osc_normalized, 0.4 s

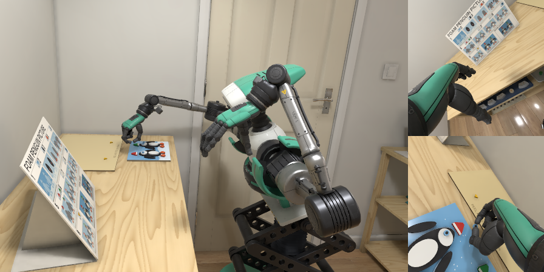R 623 -354 52, 1 0 -100, 87 50 1, 1, tips 17 34 106, 19 57 108, 7 44 68, -10 41 61, -21 40 55. L 339 330 273, 1 0 -100, -100 1 -1, 96, tips 15 12 123, 21 -106 124, 4 -106 125, -13 -107 122, -28 -104 102. Base. Camera 528 1135 561, -15 -94 -29, -99 13 7

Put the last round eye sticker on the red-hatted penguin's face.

[-0.272, 0.034, -0.054, 0.000, 0.000, 0.000, 1.00, 0.000, 0.000, 0.000, 0.000, 0.000, 0.000, 0.000, 0.000, 0.000, 0.000, 0.000, 0.000, 0.000, 0.000, 0.000, 0.000, 0.000, 0.000, 0.000, 0.000, 0.000, -1.00, 0.000, 0.000, 0.000, 0.000, 0.000, 0.000, 0.000, 0.000, 0.000, 0.000, 0.000, 0.000, 0.000, 0.000, 0.000, 0.000, 0.000, 0.000]
